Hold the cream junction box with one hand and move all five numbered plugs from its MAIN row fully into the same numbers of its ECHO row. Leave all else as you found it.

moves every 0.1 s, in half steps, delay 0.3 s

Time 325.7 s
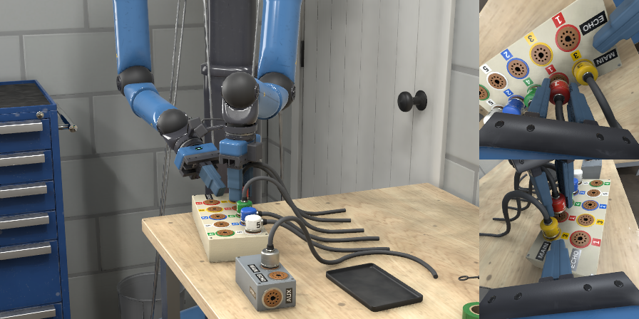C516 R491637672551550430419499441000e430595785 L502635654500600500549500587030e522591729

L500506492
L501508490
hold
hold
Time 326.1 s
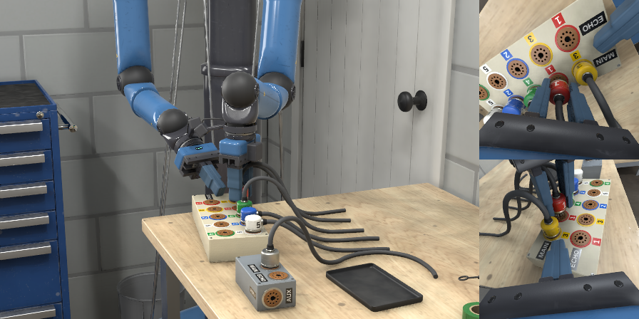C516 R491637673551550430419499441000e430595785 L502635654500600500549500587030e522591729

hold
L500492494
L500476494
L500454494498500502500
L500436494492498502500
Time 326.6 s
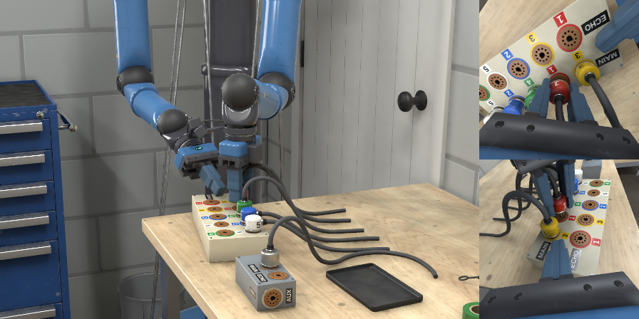C516 R491637673551550430419499441000e430595785 L502635654500600500549500587030e522591729

L498420496482488505500
L494416500473474511500
L482434507477456515500
L465456516487444519500
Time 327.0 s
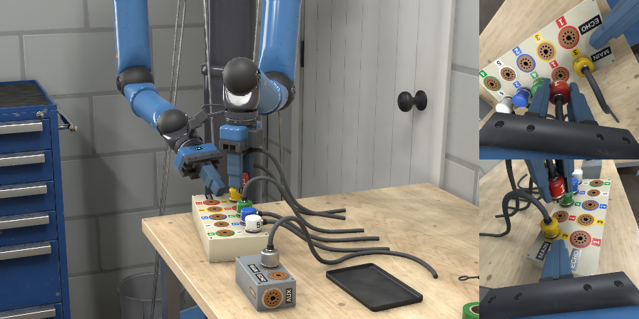C516 R491637673551550430419499441000e430595785 L502623654499600494548506588030e522591730

L455480520497438520500
L451500521505436518500
L451516519511436515500
L457532518515438511500
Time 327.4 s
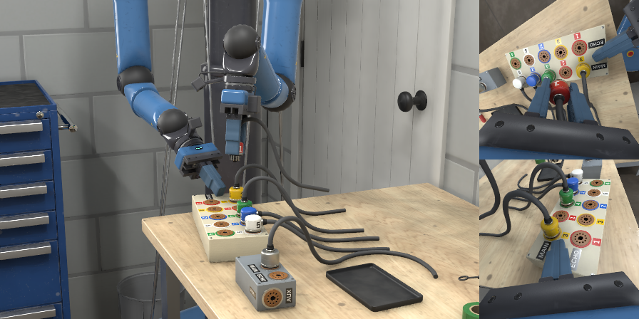C516 R491637673551550430419499441000e430595785 L497609657492597477513523596030e523593735

L473558511524442503500
L490578503530452498500
L498582496526472493500
L500574494520490493500
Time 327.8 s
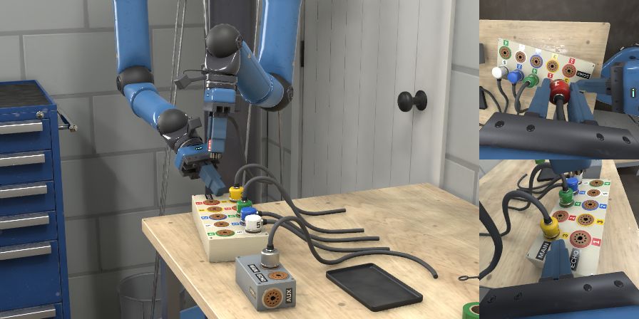C516 R491637673551550430419499441000e430595785 L487614663493598482465514593030e521593736

L500558494512498495500
L500540494
L500520496
L500508496
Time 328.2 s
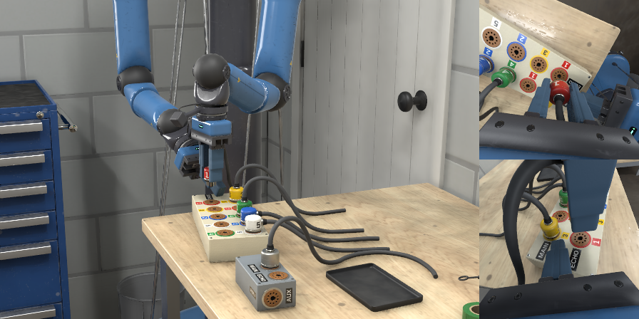C516 R491637673551550430419499441000e430595785 L486630663500600500449500586030e519592733

hold
hold
hold
hold
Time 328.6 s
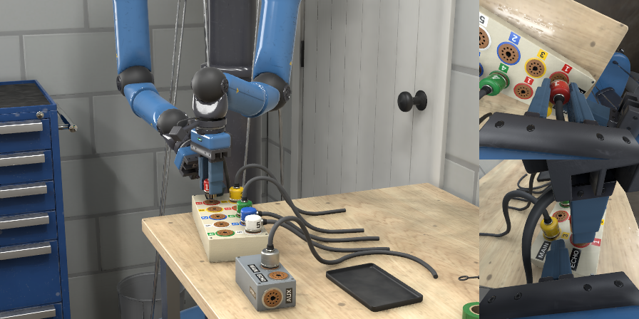C516 R491637673551550430419499441000e430595785 L486634663500600500449500586030e519592733

hold
L500506494
L500510494
L500514494
L500516494
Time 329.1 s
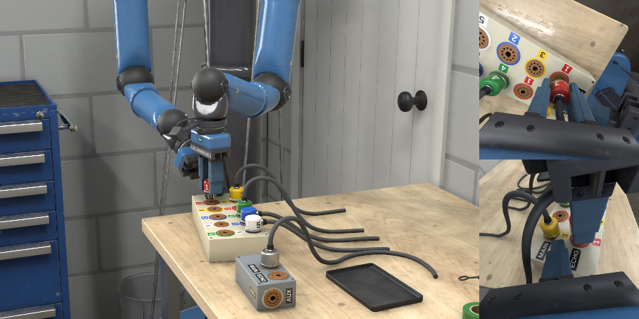C516 R491637673551550430419499441000e430595785 L486634663500600500449500586030e519592733

L500518494
L500518496
L500514496
hold
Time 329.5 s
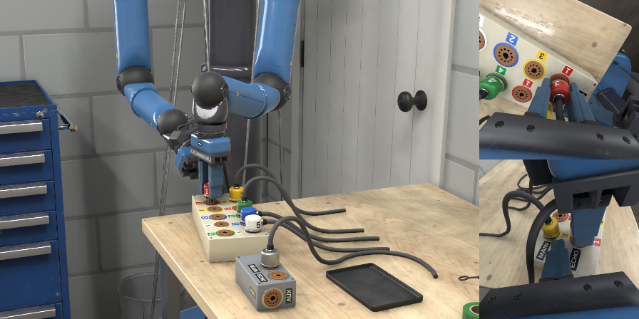C516 R491637673551550430419499441000e430595785 L486637663500600500449500586030e520592734

hold
L500522496
L502530496
L502534496
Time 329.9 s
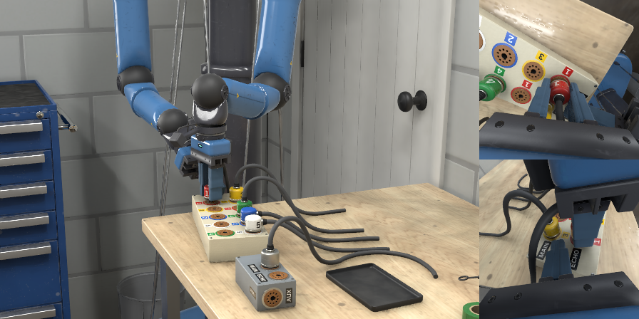C516 R491637673551550430419499441000e430595785 L486637663500600499449501586030e520592734

L502538498
L502542498
L502540498
R496554504
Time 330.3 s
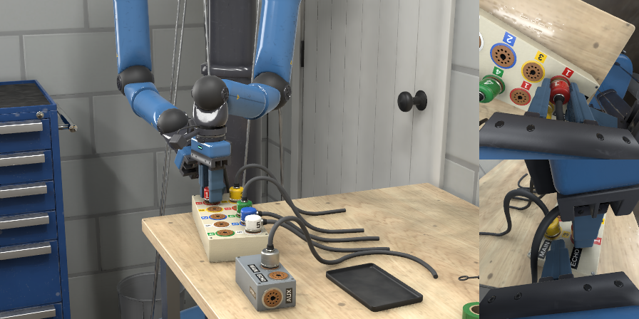C516 R491637674551550430419499441000e430595785 L486638663500600499449501586030e520592734

hold
L502528498
L502516496
L502506496
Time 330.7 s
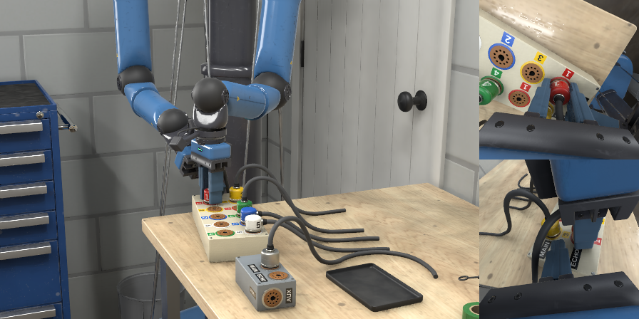C516 R491637673551550430419499441000e430595785 L486639663500600499449501586030e520592734

L500498496
L500496496
hold
hold
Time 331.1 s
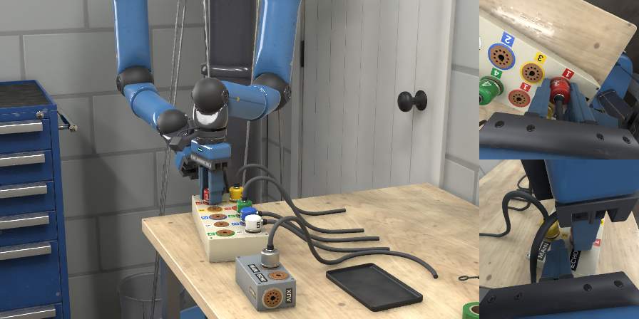C516 R491637673551550430419499441000e430595785 L486639663500600499449501586030e520593734

L500502496500500500500
hold
hold
hold
hold
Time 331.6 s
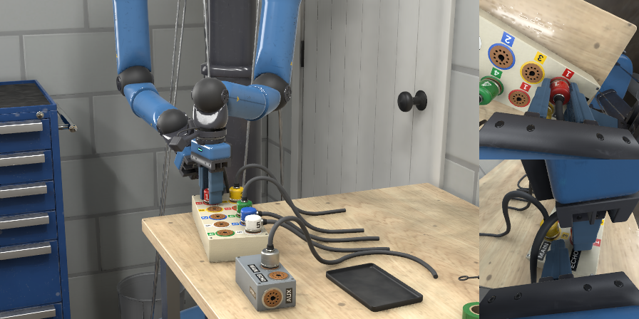C516 R491637673551550430419499441000e430595785 L486639663500600499449501586030e520592734

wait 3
L500504494500500500510
L500504494500500500506
hold
hold
L500496496502500500500
L500470496
L500444494500500500500
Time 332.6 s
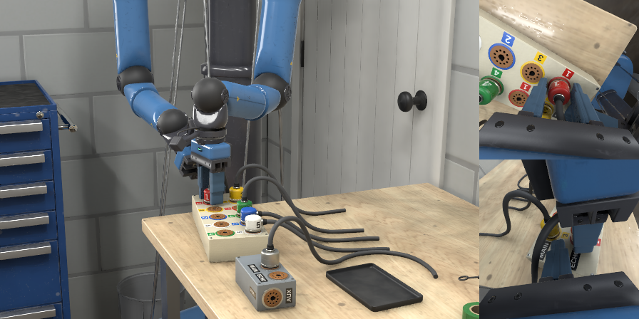C516 R491637673551550430419499441000e430595785 L486639663500600499449501586040e520592734

L500426494492502504500
L502416492483504509500
L511418485477508511500
L522428471478514507500
